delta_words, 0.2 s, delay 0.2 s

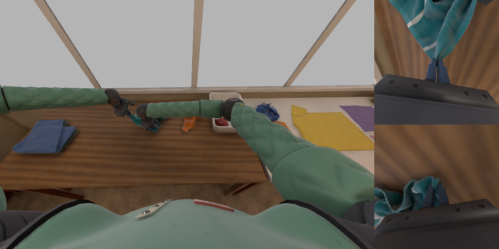R -254 751 523, 1 100 3, -46 3 -89, 10. L -408 659 592, 4 97 24, -16 24 -96, 5. Base. Head 0 52. Camera 794, 0 79 61, 100 -1 0

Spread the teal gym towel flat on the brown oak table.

R right 17 up 66 away 12 tipaway 2 ccw 5 close 5 L right 9 up 35 near 2 tipnear 1 cw 1 open 1 B500500500 E500499
